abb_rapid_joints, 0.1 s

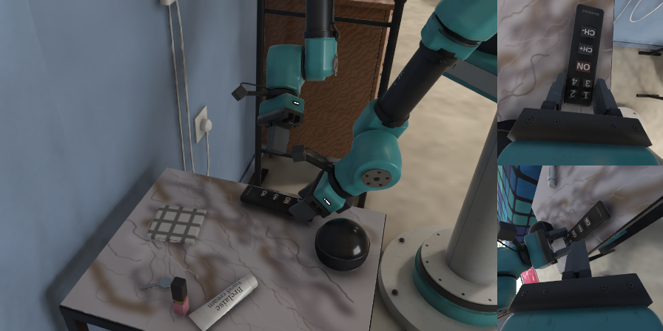R joints 6 58 114 -52 -30 -141, 667 -140 100, 47 61 -64, 22 -78 -58, 0. L joints -12 72 100 -23 -19 159, 672 -24 30, 39 -51 -77, -80 -61 -1, 46. Camera 1120 555 669, -39 -70 -60, -88 48 0
T_ROB_R: MoveAbsJ [5.8,58.3,113.7,-52.1,-30.3,-140.6], vmax, fine, tool0;
T_ROB_R: g_MoveTo 0.0;
T_ROB_L: MoveAbsJ [-11.9,71.7,100.3,-23.5,-19.2,158.8], vmax, fine, tool0;
T_ROB_L: g_MoveTo 45.5;

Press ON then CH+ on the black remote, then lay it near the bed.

T_ROB_R: MoveAbsJ [7.6,55.5,116.7,-54.1,-30.7,-140.5], vmax, fine, tool0;
T_ROB_R: g_MoveTo 0.4;
T_ROB_L: MoveAbsJ [-12.6,69.4,101.8,-23.6,-18.5,159.6], vmax, fine, tool0;
T_ROB_L: g_MoveTo 35.6;
